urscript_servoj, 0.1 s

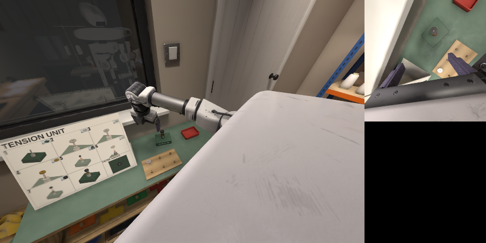R joints 90 104 -83 105 -88 84 -96, 677 -321 191, 21 -18 -96, -91 -39 -13, 110. Torso joints 606. Base. Camera 225 -66 609, 50 -60 -62, -76 -64 0
servoj([1.5692, 1.8107, -1.4449, 1.8286, -1.5414, 1.4698, -1.6695])
rq_move(0)
set_torso([0.606])
set_base([0.000, 0.000, 0.0000])

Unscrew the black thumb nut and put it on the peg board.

servoj([1.6088, 1.8763, -1.5022, 1.7837, -1.5508, 1.4344, -1.8360])
set_base([0.000, 0.000, 0.0002])
